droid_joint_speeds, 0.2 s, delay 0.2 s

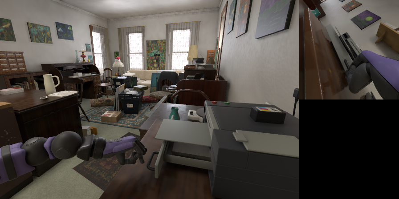R joints 26 24 74 35 -23 -25, 547 -438 37, 14 -62 -77, 64 -53 55, 0, tips 22 45 80, 18 48 118, 6 36 87, -9 32 78, -20 32 71. Torso joints 268. Base. Camera 174 -595 370, 91 31 -28, 32 -95 -1

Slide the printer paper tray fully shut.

[0.25, 0.22, -0.36, -0.29, 0.11, 0.10, 1.00, 0.000, 0.000, 0.000, 0.000, 0.000, 0.000, 0.000, 0.000, 0.000, 0.000, 0.000, 0.000, 0.000, 0.000, 0.000, 0.000, 0.000, 0.000, 0.00]
